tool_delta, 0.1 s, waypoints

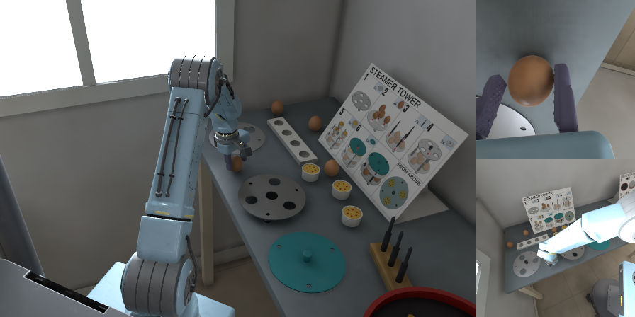R -3 827 1060, 11 99 -10, -66 0 -75, 54. Base. Camera 862, 1 60 80, 100 -2 0

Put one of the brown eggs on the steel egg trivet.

R499499505501500501500 B500500500
